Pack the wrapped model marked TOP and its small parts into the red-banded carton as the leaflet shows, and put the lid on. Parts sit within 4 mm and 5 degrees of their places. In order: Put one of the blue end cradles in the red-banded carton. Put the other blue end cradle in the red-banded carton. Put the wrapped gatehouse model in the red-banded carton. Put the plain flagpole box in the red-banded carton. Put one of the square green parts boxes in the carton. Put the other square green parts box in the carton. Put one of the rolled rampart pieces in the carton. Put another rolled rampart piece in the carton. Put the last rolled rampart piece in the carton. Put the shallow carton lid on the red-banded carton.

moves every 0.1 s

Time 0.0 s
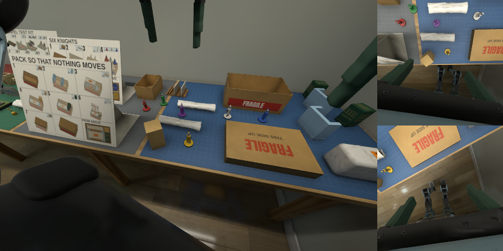C546 R560524278500600500591500458110e611496226 L490520341500600501590501457110e425495312 E526546

hold
E491500
E467500
E434500
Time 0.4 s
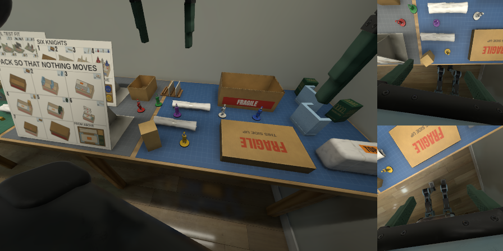C546 R556524283500600500594500465110e611496235 L482520340500600501593501464110e419495306 E521546

E402500
E379500
E370499
E377499
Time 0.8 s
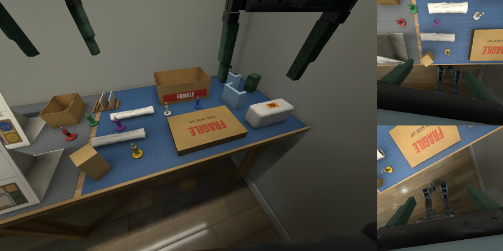C546 R523524303500600500599500516110e594496289 L430520316499600501599501515110e393495256 E492546

E399499
E432500
hold
hold
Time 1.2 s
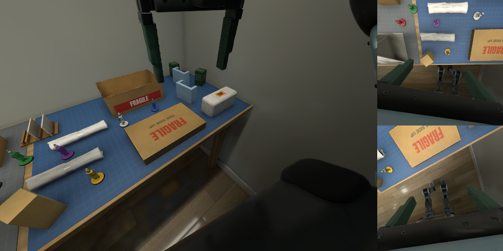C546 R501524306500600500590500544110e573496314 L408521292499600500590501543110e390495224 E475546

hold
hold
hold
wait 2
R500497500e496506505 L500497500e497504503
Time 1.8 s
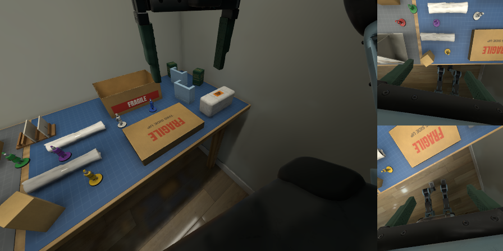C546 R500524307500600500589500545110e573496314 L408520291499600500590501544110e390496223 E474546

R500490499e490512513 L500490499e495508509
R500483499e486510514 L500482499e496501509
R500477500501500500500e489497507 L500476500501500500500e501487504
R501474500e495485500 L501473499e504479501
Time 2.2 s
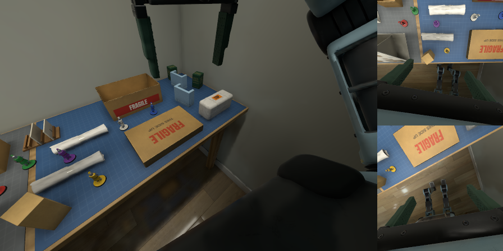C546 R500523308500600501589500545110e567505320 L407518293499600501590500544110e389502227 E474546

R501476499e499479497 L501476499e504478500
R500478500e501478496 L500478500e504478499
R500481501e501480497 L500481501e503480499
R500482501e501481497 L500482501e503480499
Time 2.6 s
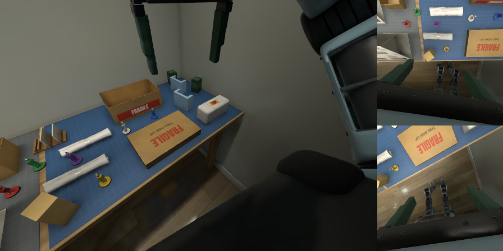C546 R498523311500600501589500545110e565506322 L406519295499600501590500544110e389502230 E474546

R500485501e502482497 L500486501e502482499
R499493501499500500500e502488499 L499494501499500500500e500488499
R499500501 L499500501
L499502501
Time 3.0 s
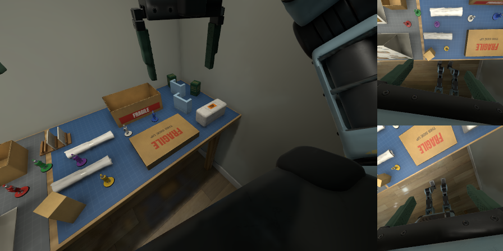C546 R497527314500600500589500545110e565507323 L404523298499600500590501544110e388503232 E474546

hold
hold
hold
R500499500500500500460
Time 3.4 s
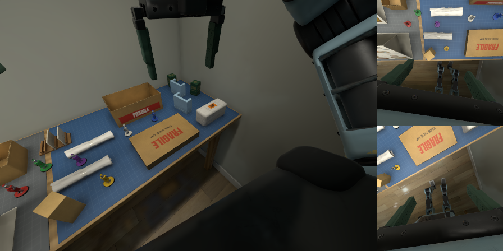C546 R497527313500600500589500545110e565507323 L404523298499600501590501544110e388503232 E474546

R500499500500500500460e502495497
R500500500500500500460
R500499500500500500460
R500499500500500500460
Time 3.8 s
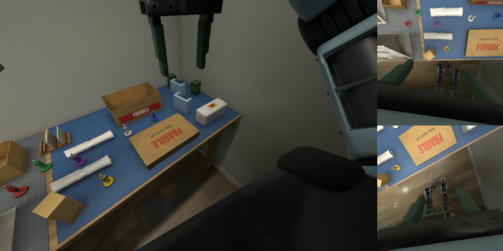C546 R497526313500600500589500545059e566506323 L404522298499600501590501544110e388503232 E474546

R500500500500500500470
hold
hold
B501500501
B505500507
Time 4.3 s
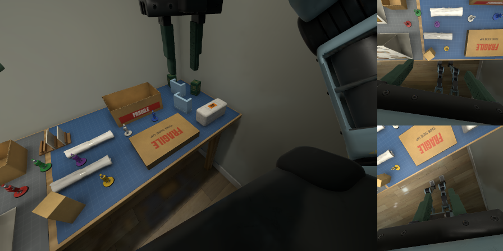C546 R497526313500600500589500545036e566506323 L404522298499600501590501544110e388503232 E474546

B514501520
B524503534
B533504547
B541505557
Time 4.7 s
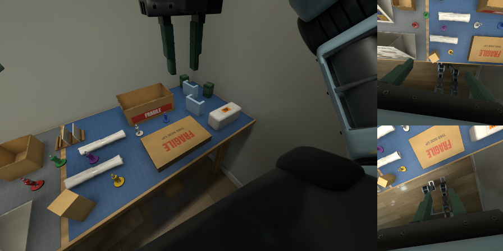C546 R497526313500600500589500545036e565506323 L404522298499600501590501544110e388503232 E474546

B547506565
B549507569
B550508571
B550507570
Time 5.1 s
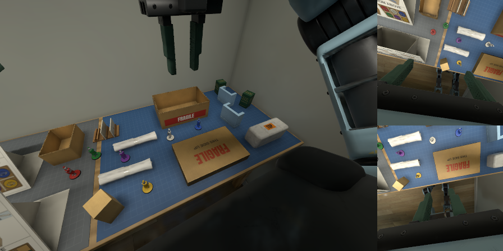C546 R497526313500600500589500545036e566506322 L404522298499600501590501544110e388503231 E474546

B547507567
B542506560
B535505550
B527503539
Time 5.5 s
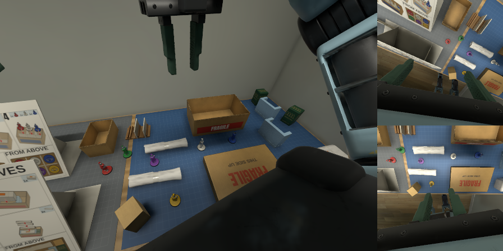C546 R497526313500600500589500545036e566506322 L405522298499600500590501544110e389503231 E474546

B517502525
B508501511
hold
hold
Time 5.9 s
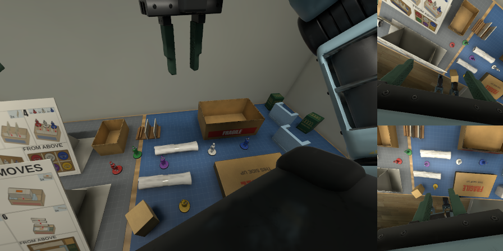C546 R497526313500600500589500545036e566506322 L405522298499600501590501544110e388503232 E474546

hold
hold
hold
hold
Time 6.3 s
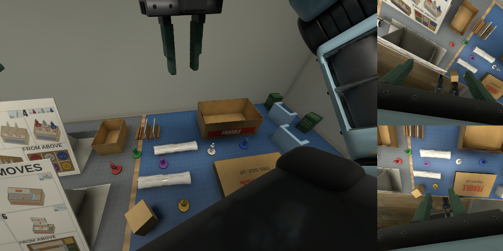C546 R497526313500600500589500545036e566506322 L404522298499600501590501544110e388503232 E474546

hold
R510506503500504500500e515497497
R521514508500510500500e532495494
R534520512500515500500e543499493
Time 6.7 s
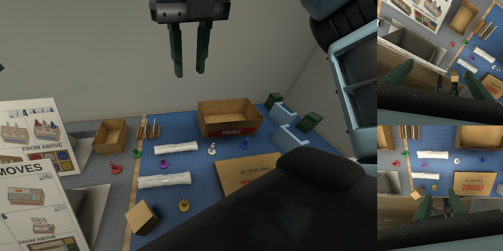C546 R502529315500600500592500538036e573505321 L404522298499600501590501544110e388503232 E474546

R542524514500518500500e548511495
R545527515500519500500e548519495
R545528516500520500500e546522493
R545527516500520500500e545524490
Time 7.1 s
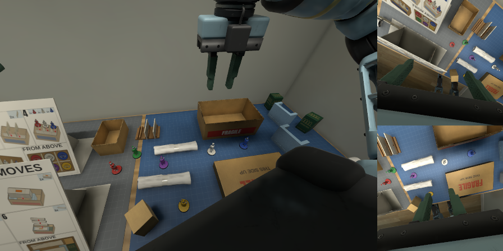C546 R521541322500600500599500510036e594512319 L404522298499600501590501544110e388503232 E474546

R545528515500520500500e543525487
R545528515500520500500e539525485
R545528516500520499500e538524482
R545528516500520499500
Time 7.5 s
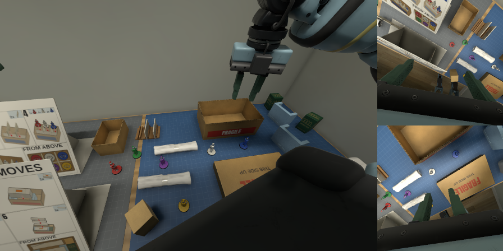C546 R538552328500600500599500483036e612523312 L404522298499600501590501544110e388503232 E474546

R545528515500520500500
R546528515500521500500
R546528516500520500500
R545527516500520499500
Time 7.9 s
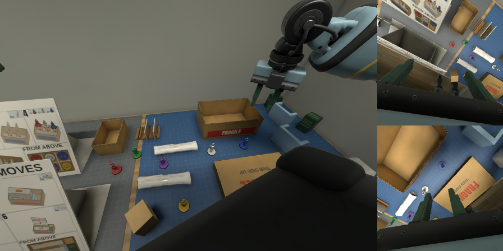C546 R558564335499600500588500453036e626535301 L404522298499600501590501544110e388503232 E474546

R545527515500520499500
R545528515500520500500
R545528515500520500500
R545528516501520499500
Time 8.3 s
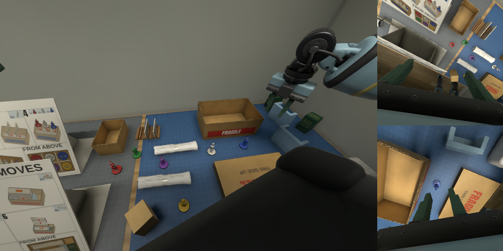C546 R581578343499600499567500425036e635542290 L404522298499600501590501544110e388503232 E474546

R545527516501520499500
R544527515500520500500
R541525514500518500500
R532520511501514499500
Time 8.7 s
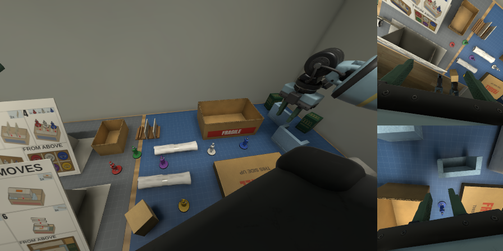C546 R600590350499600499542500409036e638545283 L404522298499600501590501544110e388503232 E474546

R522514508501510499500e501504496
R511507504500505500500e499504499
hold
hold
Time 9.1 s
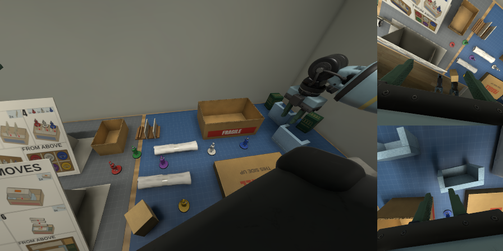C546 R607594352500600500533500406036e639546282 L405521298499600501590501544110e388503232 E474546

hold
R505506500
R510513500501501499500
R510518499
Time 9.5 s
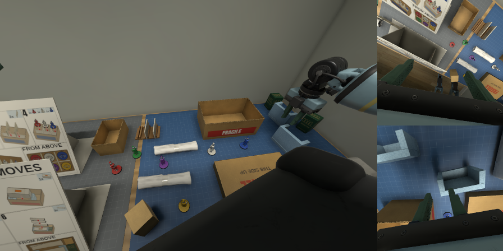C546 R609596352501600500532500405036e639546281 L405522298499600501590501544110e388503232 E474546

R507519499
R504519500
R501519500
R500518500
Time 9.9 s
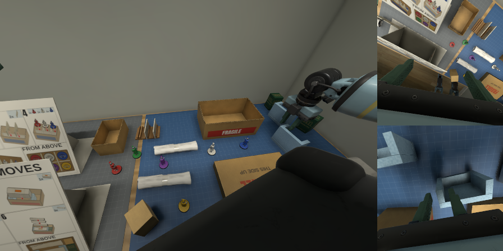C546 R611604352501600500532500405036e640547280 L405522298499600501590501544110e388503232 E474546

R500514500
R500508500
R500503500
hold
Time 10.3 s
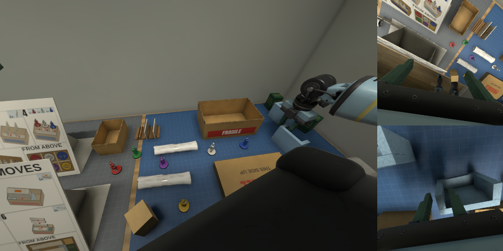C546 R611609352501600501532500405036e640547280 L405522298499600501590501544110e388503232 E474546

R500500500500500500494
hold
R500500500500500500494
R500500500500500500494
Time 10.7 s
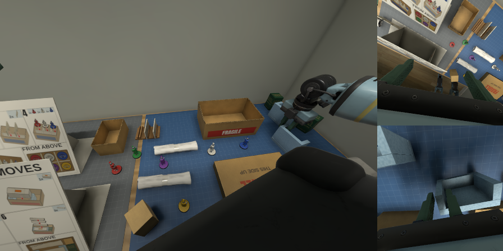C546 R611609352501600501532500405026e640547280 L405522298499600501590501544110e388503232 E474546

R500500500500500500494
R500500500500500500494
R500500500500500500494
R500500500500500500494
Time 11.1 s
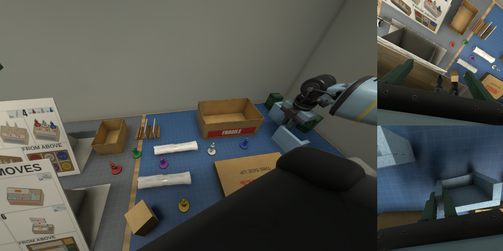C546 R611609352501600501532500405014e640547280 L405522298499600501590501544110e388503232 E474546

R500500500500500500495
hold
R500500500500500500495
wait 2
R500488500
R500474500
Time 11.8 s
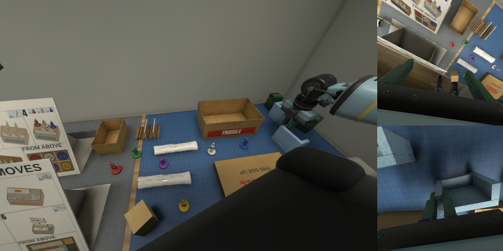C546 R611607352501600501532500405013e640546280 L405522298499600501590501544110e388503232 E474546

R499461500
R498453500e498500503
R494450501500501500500e495498509
R486453504e493494515
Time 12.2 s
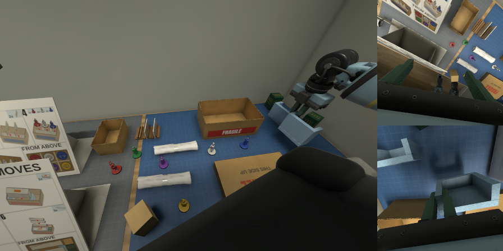C546 R610587352501600501532501405013e639546281 L405521298499600500590501544110e388503232 E474546

R471466509499502500500
R457483513499503500500
R449493516500503500500
R448498516500503500500
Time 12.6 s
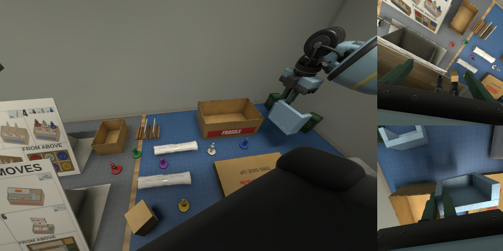C546 R592578357501600501528500404013e633541294 L405522298499600500590501544110e388503232 E474546

R449499516500503500500e477487531
R448499516501503501500e474486531
R448500516500503501500e471487530 Le500499499
R448500516500503500500e468489529
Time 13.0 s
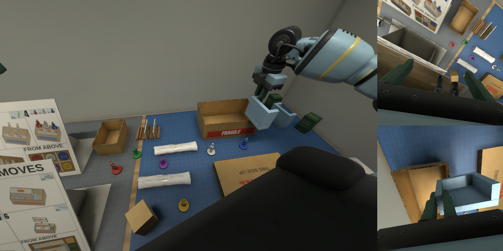C546 R569579365501600500523500403013e620536308 L404523298499600501590501544110e388503232 E474546

R449498516501503500500e465490529
R449498516501503501500e463489526
R448499516500503501500e460490525
R449499515500503500500e458493523
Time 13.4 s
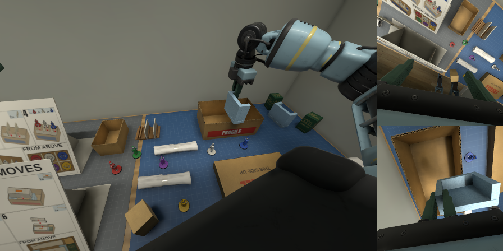C546 R546577371500600500519500402013e603531320 L404522298499600501590501544110e388502232 E474546

R450500515
R454500514501502500500
R464499511501503501500
R475499508
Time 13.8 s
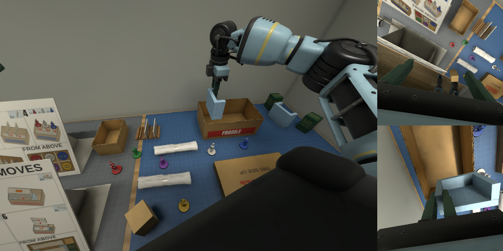C546 R526577377500600500515500401013e586529327 L404522298499600500590501544110e388502232 E474546

R488500504
R496500501500500500500
hold
hold
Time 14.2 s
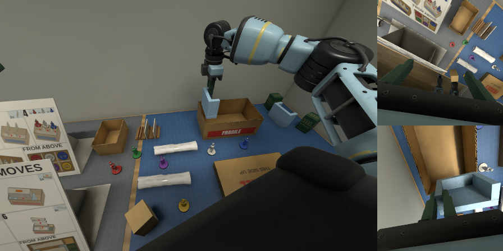C546 R523577378500600500514500401013e582529328 L404522298499600501590501544110e388503232 E474546

R502509499499500500500
R503519499
R502525500499500501500
R500527499
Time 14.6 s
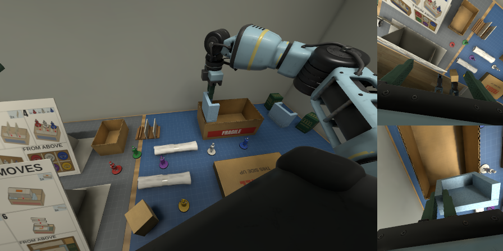C546 R523584377500600499514499401013e583533328 L404522298499600501590501544110e388503232 E474546

R499530499
R499533498
R499533498
R499529498
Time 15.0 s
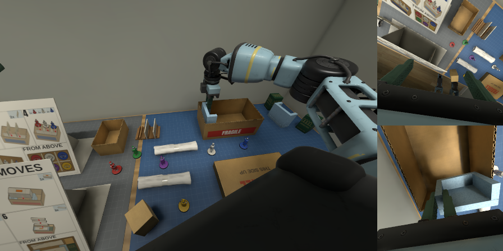C546 R523598377499600499514499401013e584539329 L404522298499600501590501544110e388503232 E474546

R499522499
R500517499
R500514499e500503500
R500513500e499501500
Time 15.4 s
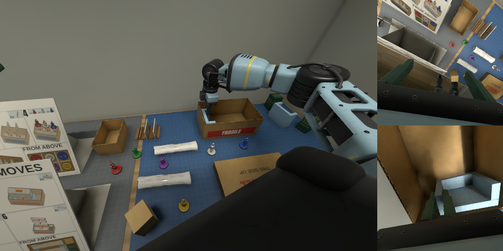C546 R523607376499600499514499401013e584542329 L404522298499600501590501544110e388503232 E474546

R500507500
R500503500
hold
hold
R499500500
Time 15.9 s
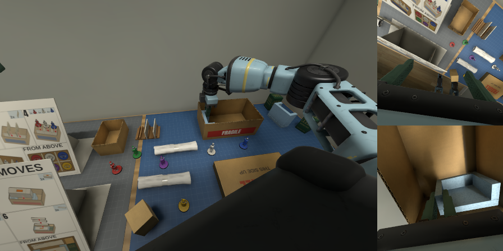C546 R523609376499600499514499401013e583542329 L404522298499600501590501544110e388503232 E474546

R499499499
R499500499
R499501500
hold
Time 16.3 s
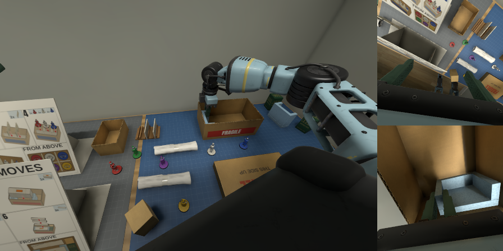C546 R522609376499600499514499401013e583542329 L404522298499600501590501544110e388503232 E474546

R500501500500500500513
hold
hold
hold
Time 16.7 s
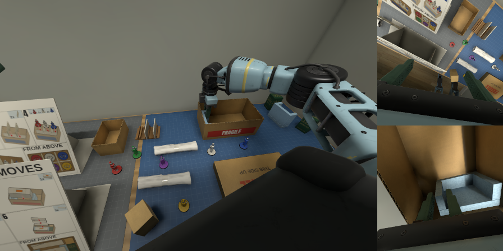C546 R522609376499600499514499401026e583542329 L404522298499600501590501544110e388503232 E474546

R500498500
R500489500
R500479500
R500474500
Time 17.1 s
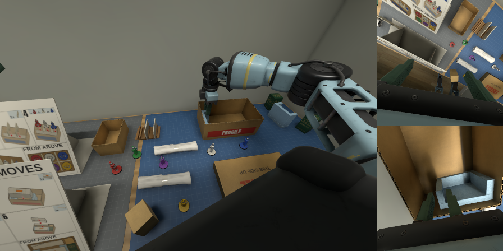C546 R522604376499600499514499401026e584540329 L404522298499600501590501544110e388503232 E474546

R500472500
R500467500
R504465501500502500500
R521473502500509499500
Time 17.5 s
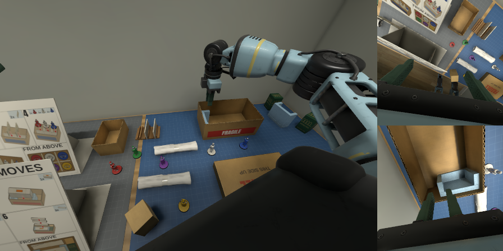C546 R524589376499600499511500401026e584535328 L404522298499600501590501544110e388503232 E474546

R540484504500516499503
R551495505500520500500
R554502505500522500500
R554505505500522500500e532501485
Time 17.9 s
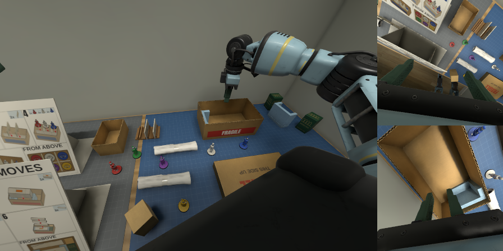C546 R543587378499600500484499401029e598535323 L404522298499600501590501544110e388503232 E474546

R554505505500522500500
R554504505500522499500
R555504505500522499503
R554504505500521500500
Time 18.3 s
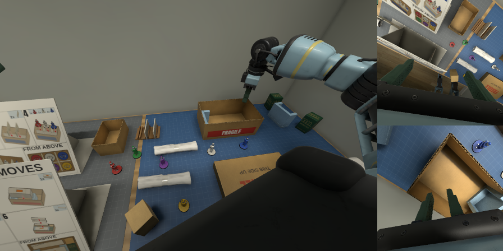C546 R571589381500600500449500414029e610536316 L404522298499600501590501544110e388503232 E474546

R554504505500522500504
R555504505500522499500
R554504505500522499500
R554505505500522500500
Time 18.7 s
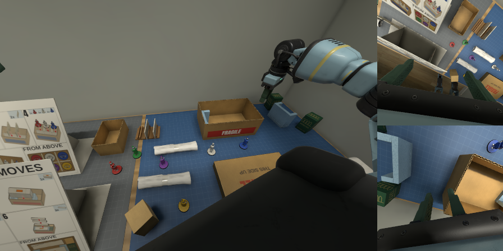C546 R595590384500600500423500437033e618539311 L404522298499600501590501544110e388503232 E474546

R554505506500521500500
R553504505500521499500
R548503505500520499503
R538503504501515499500
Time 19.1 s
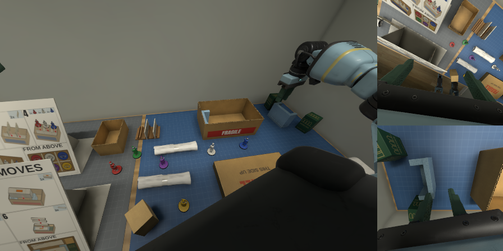C546 R617592386500600500407500464036e619540309 L404522298499600501590501544110e388503232 E474546

R526502503501510499500
R513501501500506500500e499495501
R503500501500502500500e498496502
R500499501
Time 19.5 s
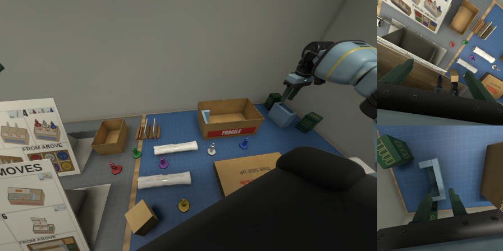C546 R622592387500600500404500470036e619539310 L404522298499600501590501544110e388503232 E474546

hold
hold
hold
R500508495
R501516491500501500500
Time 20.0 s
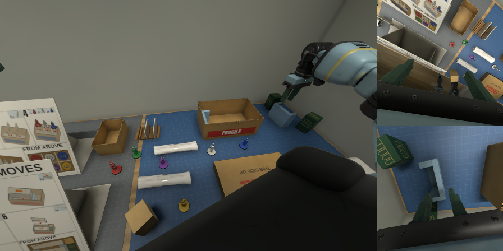C546 R622594386500600500405500470036e620540309 L404522298499600501590501544110e388503232 E474546

R502521491
R502522493500501500500
R501521496
R500520499
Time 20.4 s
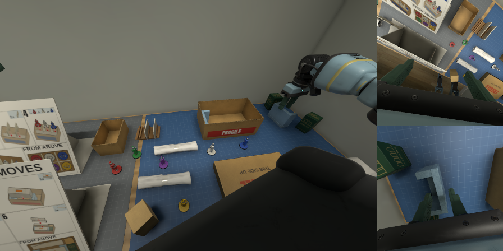C546 R623603383500600500404500472036e623542306 L404522298499600501590501544110e388503232 E474546

R500518500
R500515500
R500509500
hold
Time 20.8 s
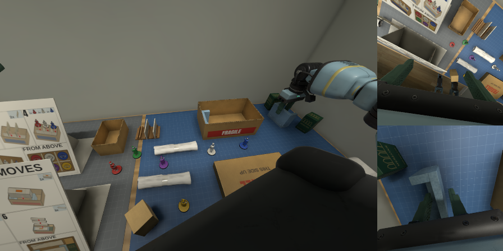C546 R623610383500600500404500472036e622544306 L404522298499600501590501544110e388503232 E474546

hold
R500500501500500500494
hold
R500500500500500500494
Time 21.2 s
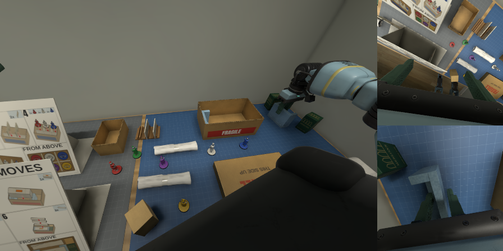C546 R623610383500600500404500472028e622544307 L404522298499600501590501544110e388503232 E474546

R500500499500500500494
R500500500500500500494
R500500500500500500494
R500500500500500500494
